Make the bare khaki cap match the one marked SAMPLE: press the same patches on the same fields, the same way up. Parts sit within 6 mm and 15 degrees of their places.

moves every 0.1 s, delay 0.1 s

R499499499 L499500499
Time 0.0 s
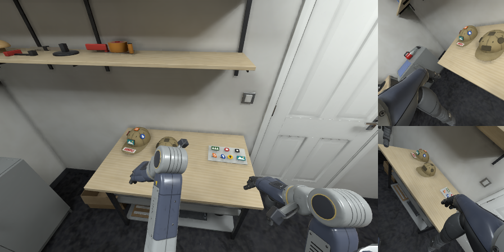C537 R557626311496600502472497596096t515488623i521606624m504606625r487607622l472604602e563641247 L467625329501600500586499449096t515512623i521394624m504394625r487393622l472396602e484626258 E492536

B503499503
B510497511
B519494521
B528491532
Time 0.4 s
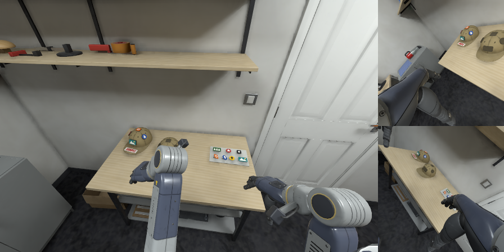C536 R557626312495600502472496596096t515488623i521606624m504606625r487607622l472604602e563641248 L467625330501600500586500449096t515512623i521394624m504394625r487393622l472396602e484627259 E492536

B537488541
B545486549
B551485555
B554485560
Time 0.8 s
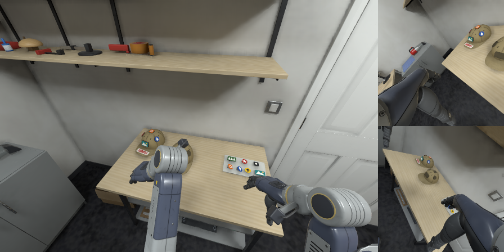C536 R556626312495600502472497596096t515488623i521606624m504606625r487607622l472604602e563641248 L467625329501600500586500449096t515512623i521394624m504394625r487393622l472396602e484627259 E492536

B556484563
R497499498 L497499498 B557484564
B556484562
B553485558
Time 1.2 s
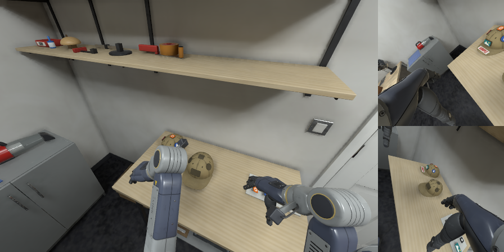C537 R556626311495600502472497596096t515488623i521606624m504606625r487607622l472604602e563641243 L466625329501600500586499449096t515512623i521394624m504394625r487393622l472396602e484626255 E492536

B548486553
B542487547
B535489539
B526492529
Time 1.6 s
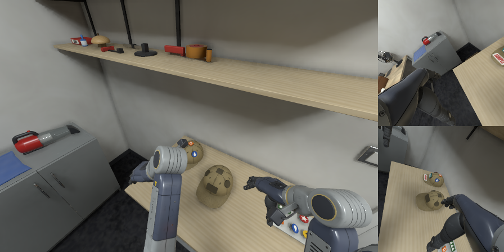C537 R556626311495600502472497596096t515488623i521606624m504606625r487607622l472604602e562641246 L466625328501600500586499449096t515512623i521394624m504394625r487393622l472396602e483626257 E492536

B516495519
B507498509
hold
hold
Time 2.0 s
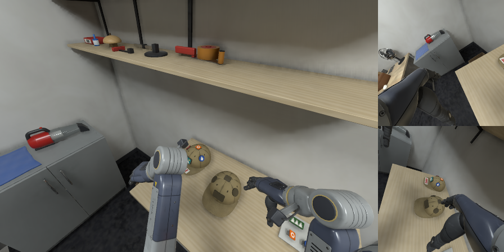C537 R556626310496600502472497596096t515488623i521606624m504606625r487607622l472604602e562641246 L467625328501600500586499449096t515512623i521394624m504394625r487393622l472396602e484627256 E492536

hold
hold
hold
hold
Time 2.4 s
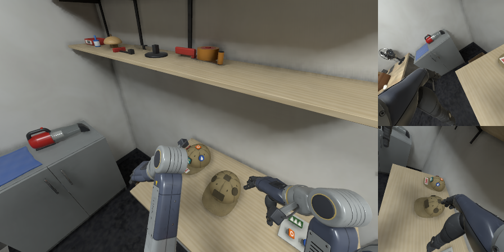C536 R557626312495600502472497596096t515488623i521606624m504606625r487607622l472604602e563641247 L467625329501600500586499449096t515512623i521394624m504394625r487393622l472396602e484626258 E492536

hold
hold
hold
hold
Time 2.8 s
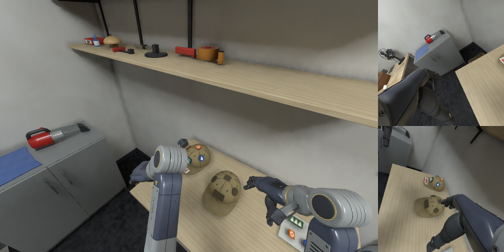C537 R557626311495600502472497596096t515488623i521606624m504606625r487607622l472604602e563641247 L467625329501600500586499449096t515512623i521394624m504394625r487393622l472396602e484626258 E492536

R499503500e501504500 L499504500e500503501
R499510499e501511500 L499511500e500510501
R499518499e499518500 L499518499e500518500
R499524499e494522498 L499523498e499522499
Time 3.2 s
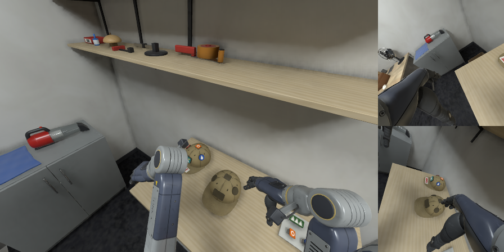C537 R557626311495600502472497596096t515488623i521606624m504606625r487607622l472604602e562640247 L467625329501600500586499449096t515512623i521394624m504394625r487393622l472396602e484625258 E492536

R499526498e490523496 L499526498e498524498
R499522498e496522498 L499523498e499522499
R499520499e501520500 L499520499e500520500
R499520499e501520500 L499519499e500520501
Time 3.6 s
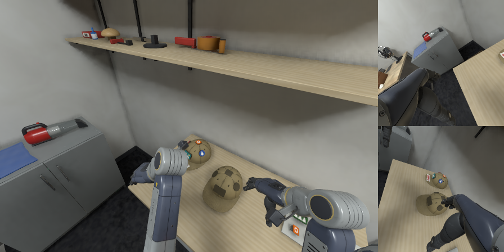C537 R557628311495600502472497596096t515488623i521606624m504606625r487607622l472604602e560641246 L467627329501600500586499449096t515512623i521394624m504394625r487393622l472396602e483627257 E492536

R500520499e500521501 L499520499e500520501
R499519499e501521501 L499520499e500520500
R499517499e507519502 L499517499e502519502
R500510499e514516505 L500510498e503514504
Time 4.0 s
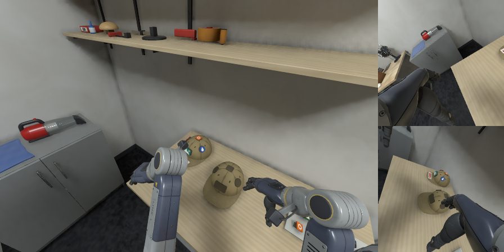C537 R556628311495600502472497596096t515488623i521606624m504606625r487607622l472604602e559640246 L467626329501600500586499449096t515512623i521394624m504394625r487393622l472396602e483626257 E492536

hold
hold
R499499498
hold
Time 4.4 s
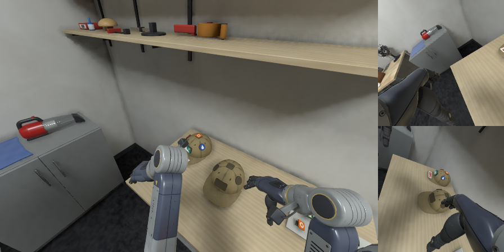C537 R557626311496600502472497596096t515488623i521606624m504606625r487607622l472604602e563641247 L467625329501600500586499449096t515512623i521394624m504394625r487393622l472396602e484626258 E492536

hold
R499500499 E493506
E472523
L499500499 E445545
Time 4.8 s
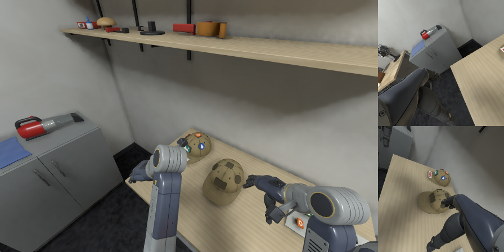C537 R555626312495600502470497595096t515488623i521606624m504606625r487607622l472604602e563640248 L465624328501600500587499450096t515512623i521394624m504394625r487393622l472396602e483626258 E492537

E426560
E428558
E451540
hold
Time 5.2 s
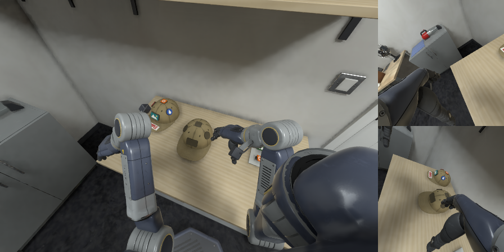C551 R529621326495600501445497583096t515488623i521606624m504606625r487607622l472604602e554636267 L439620317501600500597499476096t515512623i521394624m504394625r487393622l472396602e476621254 E475550

hold
hold
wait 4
Ri499500500m500493500r500499500
Ri497500500m500467494r500480501l501492504
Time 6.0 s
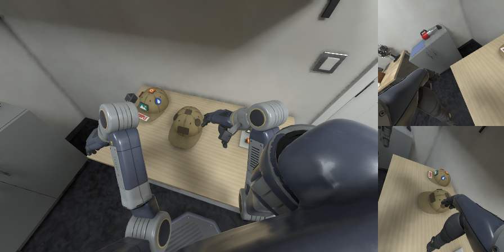C553 R524620328495600500440497580096t515488623i521606624m504606625r487607622l472604602e552635270 L434619314501600500598499481096t515512623i521394624m504394625r487393622l472396602e474620253 E472553

Ri495500500m501444473r501448487l503463506
Ri495500500m502448457r502437457l507439486
Rm501471460r502457447l507445457
Rm501491478r502485460l504472453
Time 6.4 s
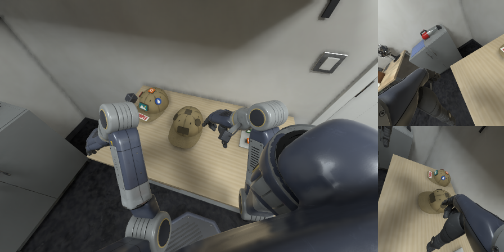C553 R524620328495600500441497580076t515488623i517605624m505552601r488555608l474566608e552635270 L434619314501600500598499481096t515512623i521394624m504394625r487393622l472396602e474620253 E472553

Rm501498492r501498486l501496471
Rm501500494r500500498l500501493
Rm500500495r500500498l501500498
Rr500501497l500500498
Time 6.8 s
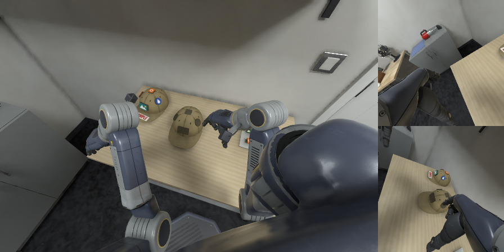C553 R524620328495600500441497580072t515488623i515605624m506543577r490540570l479539562e552635270 L434619314501600500598499481096t515512623i521394624m504394625r487393622l472396602e474620253 E472553

Rr500500498l500500498
Rr500500498
R504501500499497500500t500508502i500486502 L492497503501500499500e503496505
R512503501498492499500t500512502i500483502 L480494510503501496500e507488513
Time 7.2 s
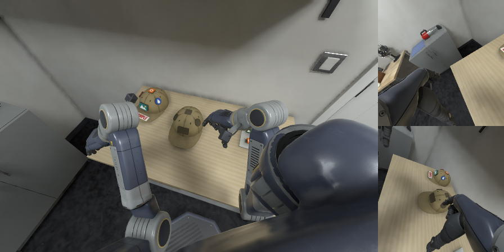C553 R524620328495600500440497580072t515488623i515605624m506543574r490540567l479539560e552635270 L434619314501600500598499481096t515512623i521394624m504394625r487393622l472396602e474620253 E472553

R521504503496487499500t500511501i500485501 L469491516505502494500e509480522
R526505504495484499500t500511500i500489500e525493512 L461490520507503493500e500478528
R528506505495483499500t500509500i500489500e534490509 L457489522508503492500e488478532
R528507504495482499500t500510500i500489500e539486506 L455488523508503492500
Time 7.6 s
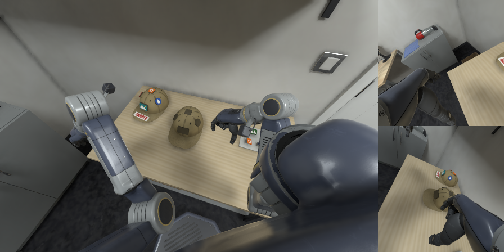C553 R534622330497600493425502566047t515502625i515585626m506543574r490540566l479539560e559633274 L420615322511599508597491478096t515512623i521394624m504394625r487393622l472396602e476613262 E472553

R528507503494482499500t500510500i500489500e540483505 L455488522508503492500
R528507504494482499500t500509500i500495500e538481505 L455488522508503492500
R528507504495482499500t500509500i500495500e536479505 L455488523508503492500
R528507504495482499500t500509500e534478506 L455488523508503492500
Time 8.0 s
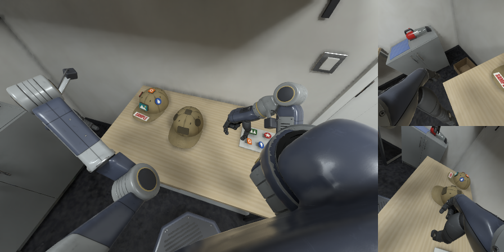C553 R547626332502599484410508543030t515514625i515574626m506543574r490540566l479539560e576626276 L401610333524596517594482472096t515512623i521394624m504394625r487393622l472396602e466602276 E472553

R528507504495483499500t500500499i500494499l500500499e532476507 L455488523508503492500
R528508504495483499500t500505499i500491498m500500498r500500498l500501498e530474508 L455488523508503492500
R527508504495482499500t500501500i500498500m500501500r500500499l500501500e528472509 L456488523508503492500e452474511
R527508503495482499500t500508499i500496499m500500499l500500499e525470511 L456488523508503492500
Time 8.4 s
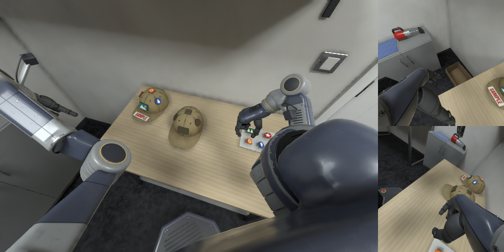C553 R559629334508597478402512517021t515519624i515567624m506543573r490540565l479539559e590615278 L383605344537589525590473465096t515512623i521394624m504394625r487393622l472396602e449589286 E472553

R527508503495482498500t500502500i500505501m500500502r500500501l500500501e523469512 L455489523508503492500
R527508503495482498500e520469514 L455489523508503492500
R527508503495482499500e517469516 L459490521507502493500
R527508503495483499500e513470517 L465491517507501494500
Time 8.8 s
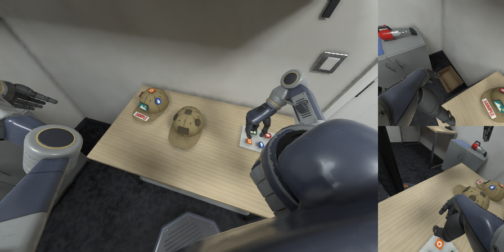C553 R572633335517595473402514488020t515523624i516571625m506543574r490540566l478539559e600602283 L365600356549581532584466457096t515512623i521394624m504394625r487393622l472396602e426576287 E472553

R526509503495483499500e510471518 L475493511505501496500
R526509503495483499500e507471520 L488496504
R527510503495482498500e504472521 L497499500
R528510503495482498500e500476522
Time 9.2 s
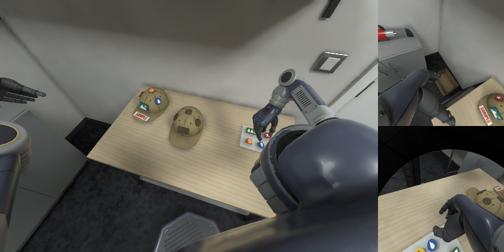C553 R584637337525592471408513462020t515523624i516572625m506543575r490540566l478539559e606590290 L356597360554577535581465454096t515512623i521394624m504394625r487393622l472396602e410565281 E472553

R527510503495482499500e497481522
R526511502495482499500e495484521
R525511502495482499500e493486521
R525512502495482499500e492484521
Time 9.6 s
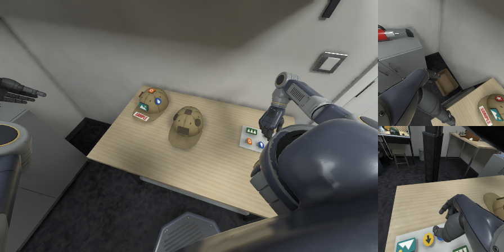C553 R596643338534589471422510438020t515523624i516572625m506543575r490540566l478539559e605581298 L356598360553577535582465454096t515512623i521394624m504394625r487393622l472396602e410565281 E472553

R525513501495481499500e491484522
R525513501495481498500e489491521
R524514501495482498500
R523517501495482499500
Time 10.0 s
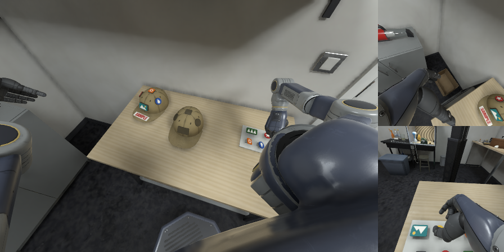C553 R608649340544586475442505418020t515523624i516572625m506543575r490540566l478539559e601575307 L356598360553577535582465454096t515512623i521394624m504394625r487393622l472396602e410565281 E472553

R519518499495483499500
R514517498496485499500
R508514498497489499500
R504507498
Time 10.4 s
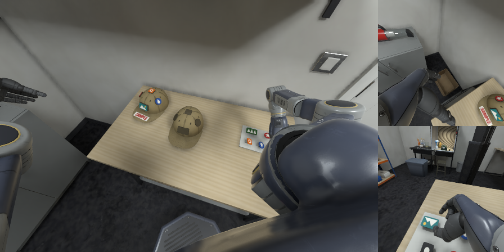C553 R616656340549584479461500408020t515523624i516572625m506543575r490540566l478539559e597579311 L356598360553577535582465454096t515512623i521394624m504394625r487393622l472396602e410565281 E472553

hold
L500499498
hold
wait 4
R499498498 L500499496
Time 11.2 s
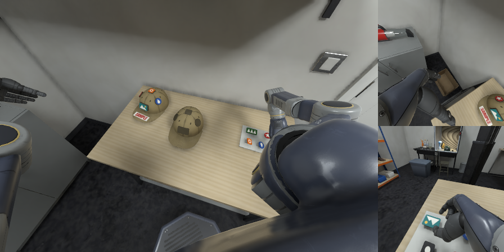C553 R617658340551584480465499406020t515523624i516572625m506543575r490540566l478539559e597580311 L356598360553577535582465454096t515512623i521394624m504394625r487393622l472396602e410565281 E472553

hold
hold
hold
R507508492t500503500i500497500
R513517487m500500499
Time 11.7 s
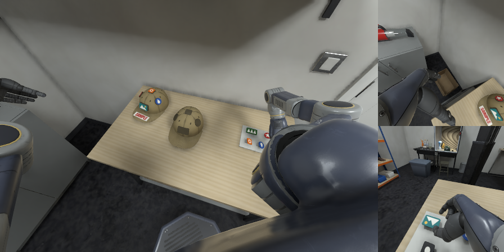C553 R617657340551584480465499406020t515523624i516572625m506543575r490540566l478539559e597579311 L356597360553577535582465454096t515512623i521394624m504394625r487393622l472396602e410566281 E472553

R513519488t500504499i500496499m500500497r500500498l501500498
R509516492t499500500i500499500m500501500r500500501l501500500
R505513495t500503499i500496499m500500499r500500499l500500499
R502510497t500500501i499499501m500500502r500500501l500500501
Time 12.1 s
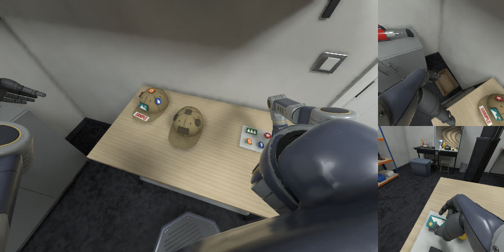C553 R622665336551584480465499406015t515526624i516568625m506543573r490540565l479539558e596584309 L356597360553577535582465454096t515512623i521394624m504394625r487393622l472396602e410566281 E472553

R500505498t501502500i500498500m500500501
Rt500499501i499501500
hold
hold
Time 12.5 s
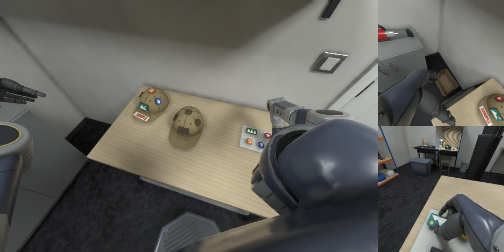C553 R622668335551584480465499406014t516527624i515567625m506543574r490540566l479539559e596586310 L356598360553577535582465454096t515512623i521394624m504394625r487393622l472396602e410566281 E472553

hold
hold
R500499499t499504500i500497500
Rt499505500i500496500
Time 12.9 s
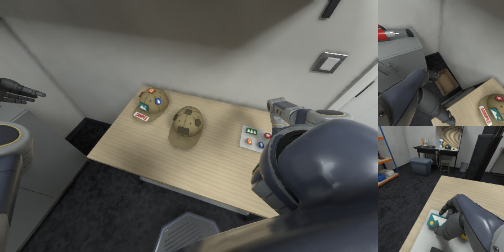C553 R622668335551584480465499406015t515526624i515568625m506544574r490540566l479539559e596586310 L356598360553577535582465454096t515512623i521394624m504394625r487393622l472396602e410566281 E472553

R500499499501501500500t500505500i500498500
Rt500501500i500499500
R500499499500500500500t501505499i501495499m500500499r500500499l500500499
Rt500504499m500500497r500500497l500500498
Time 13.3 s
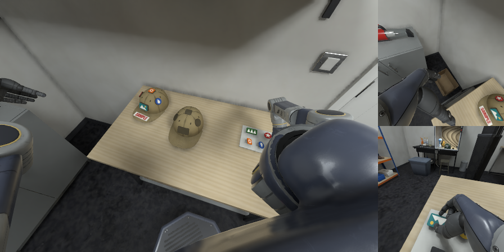C553 R622668335551584480464500407012t515529625i515567626m506544574r490540566l479539559e596586310 L356598360553577535582465454096t515512623i521394624m504394625r487393622l472396602e410566281 E472553

Rt500505499l500500497
Rm500500497r500500497
R499498498m500500497r500501498l500501498
R499497499m500500497r500501498
